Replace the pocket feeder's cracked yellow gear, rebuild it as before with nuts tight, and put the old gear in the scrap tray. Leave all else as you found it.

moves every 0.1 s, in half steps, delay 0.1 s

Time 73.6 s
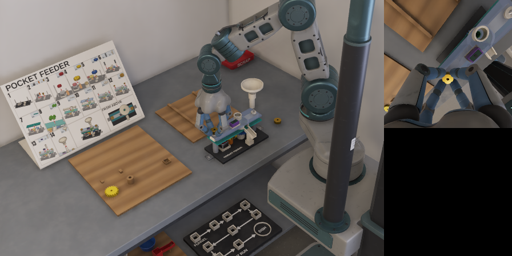C537 R497751582500600500562500422020t500480657i519500657m500519657r481500656e556646573

R500498500500476502500t500496500i504500500m500504500r496500500
R500498500500496500500
Rt500499500i503500500m500504500
Rt500499500r498500500
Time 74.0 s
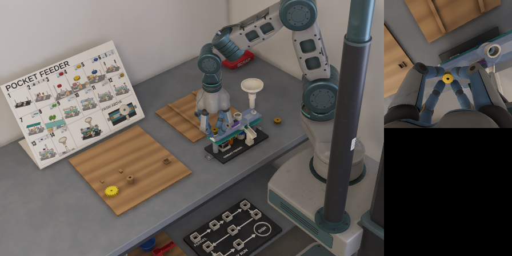C537 R497751582500600500582500443028t500476657i523500657m500523657r477500657e557646573

R502500500500526500500t500499500i502500500m500503500
R502500500500570500500t500498500r498500500e505504503
R500500500500602500500
R500500502500612500500
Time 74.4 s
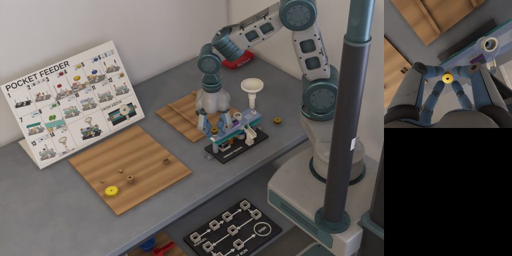C537 R497751582500600500567500426032t500475657i526500657m500526657r475500657e557646573

R500500500500612500500t500500501r499500501
R500500500500612500500
R500500500500614500500
R500500500500614500500
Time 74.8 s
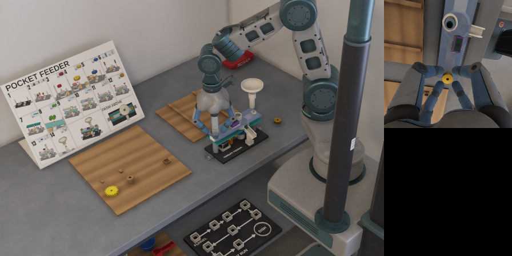C537 R497751582500600500492500400034t500474658i526500657m500526657r473500657e557646573

R498500500500612500500
R500500500500612500500
R500500500500614500500
R500500500500614500500
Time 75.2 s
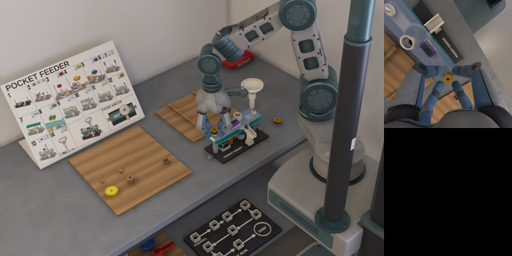C537 R497751582500600500421500439034t500474658i526500657m500526657r473500658e557645572

R500500500498612500500
R500500500498612500500
R500500500500614500500
R500498500500614500500
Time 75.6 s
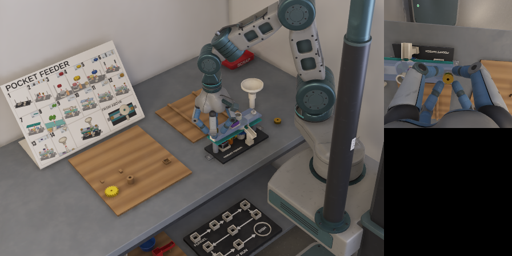C537 R497751582500600500402500518034t500474658i526500657m500526657r473500658e556645571

R500500500500612500500e500502502
R500500500500612500500
R502500502500612500500
R500500500498614500500
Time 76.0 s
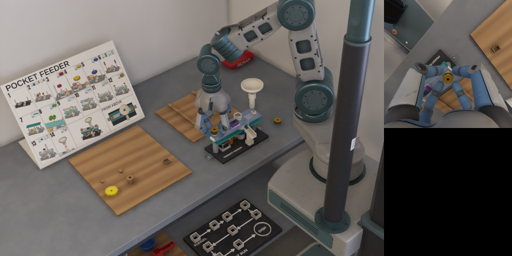C537 R497751582500600500447500585034t500474658i526500657m500526657r473500658e556645571

R500500500498614500500
R500498500500612500500
R500500500500612500500
R500500500500612500500
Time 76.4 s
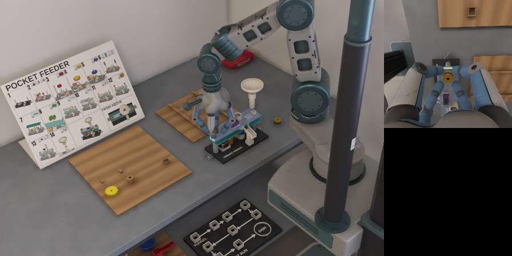C537 R497751582500600499517501598034t500474658i526500657m500526657r473500658e555644570

R500500500500614500500t500506500i496500500m500495500r506500500
R500500498500614500500
R500500498502588500500t500506500i496500500m500495500r506500500
R500500500502544500500t500504499i496500500m500495500r506500499
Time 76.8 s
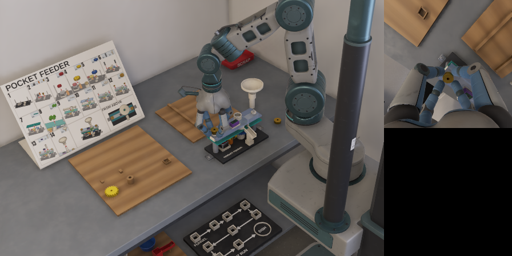C537 R497751582500600499590501544026t500478658i523500657m500523657r477500658e554644568

Rt500502499i499500500m500499500r502500499
Rt500507497i492500496m500492496r508500496
Rt500511495i485500493m500486493r514500493
R502500502500492500500t500511495m500486493r514500493
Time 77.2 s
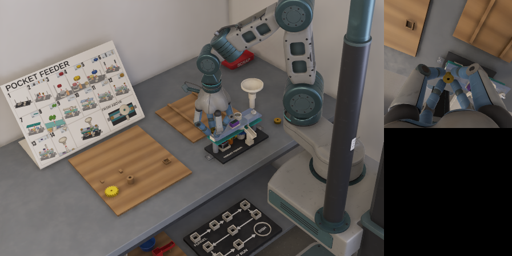C537 R497751582500600500597500526022t500480658i522500657m500521658r480500657e554643567

R502498502500454500500
R502498502500412500500t500511494i485500492m500485492r515500492
R500498502500390500500t500513493i483500491m500483491r517500491
R500498502500384500500t500514493i480500490m500481490r519500490
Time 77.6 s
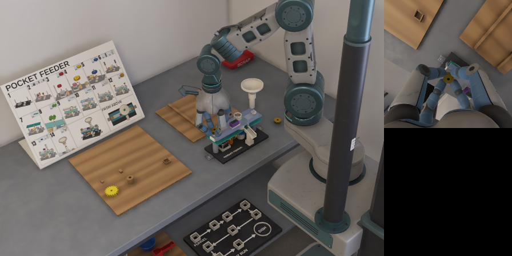C537 R497751582500600500583500555020t500481657i521500657m500520657r481500657e554644568

R500498502500384500500i481500490
R500498502500386500500
R500498500500386500500
R500498500500386500500
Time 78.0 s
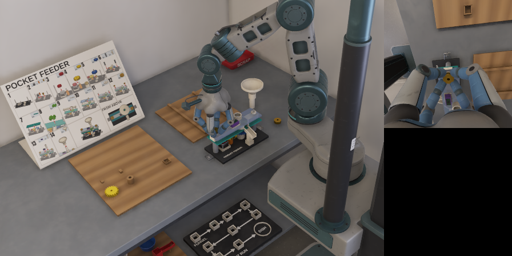C537 R497751582500600500515500599020t500481657i520500657m500520657r482500657e555644569

R500498500500388500500
R500498500500388500500
R500498500500386500500
R500498500500386498500
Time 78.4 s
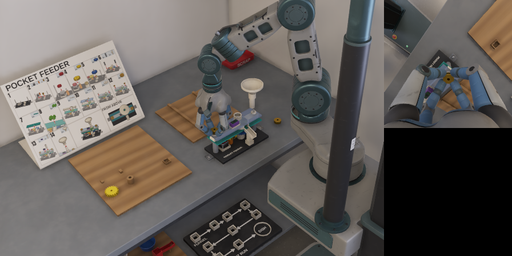C537 R498751582500600500437500578020t500481657i521500657m500520657r482500657e556644571

R500498498500386498500
R500498498500386500500
R500498498500386500500
R500498498500386500500
